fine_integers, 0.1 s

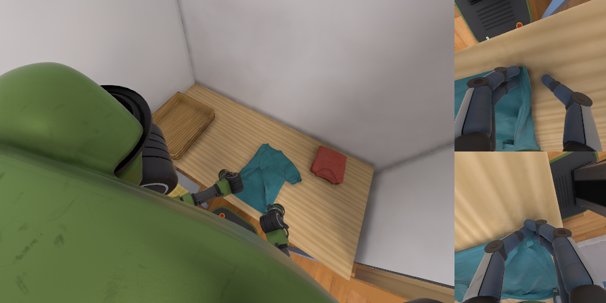R 271 -112 21, 0 4 -100, -96 28 1, 0, tips 0 -5 145, 12 -1 144, -12 6 148. L 286 176 18, 0 0 -100, 38 93 0, 36, tips 0 27 146, 12 -26 146, -12 -26 147. Base. Camera 83 34 924, 38 25 -89, 55 -84 0
27101,-11209,2092,-18643,24979,440,0,0,-534,14526,1152,-143,14434,-1152,572,14776,28570,17607,1832,-6068,-30802,35,3579,0,2721,14555,1152,-2554,14624,-1151,-2582,14674,0,0,0

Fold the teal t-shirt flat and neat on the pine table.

27093,-11211,2092,-18645,24978,441,0,0,1783,13165,1152,-1329,13750,-1151,-1619,13670,28528,17568,1713,-6082,-30790,20,3472,0,2525,14552,1152,-2453,14691,-1151,-2362,14687,8,-9,-2
